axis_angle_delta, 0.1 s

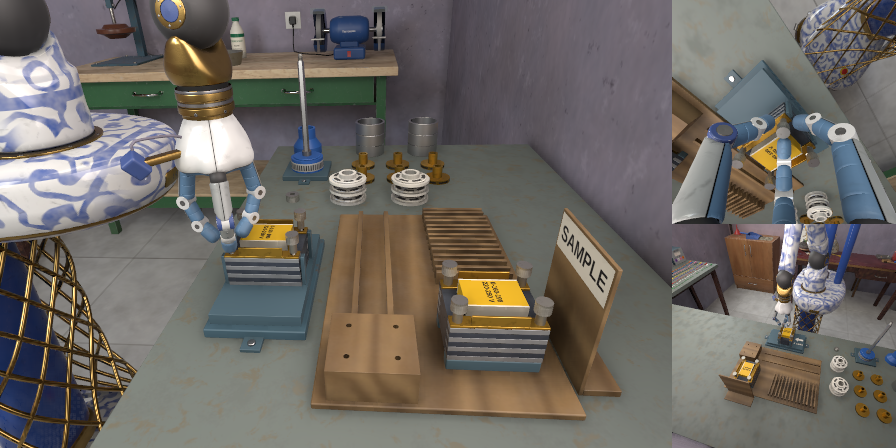R 357 -114 95, -1 0 -100, -35 94 0, 24, tips 0 -20 147, 17 10 147, -17 10 147. Base. Camera 541 -579 355, -9 88 -47, 100 8 -3

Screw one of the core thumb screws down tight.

position: 0.0 0.0 0.0; rotation: 0.02 -0.02 1.00 18.3; gripper: 1.3; thumb: 0.0 0.6 0.0; index: -0.5 -0.3 0.0; middle: 0.5 -0.3 0.0
base: 0.0 0.0 0.0
